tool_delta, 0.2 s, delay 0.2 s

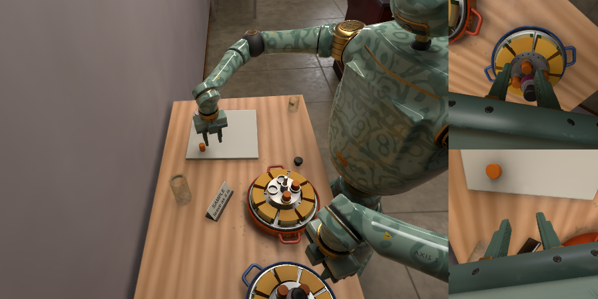R -92 734 703, 1 100 0, 96 -1 27, 40. L 172 640 213, 0 100 0, 32 0 -95, 36. Base. Camera 867, -5 75 67, 100 7 0

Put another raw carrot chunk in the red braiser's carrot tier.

R568464535501500501500 L500500500 B500500500
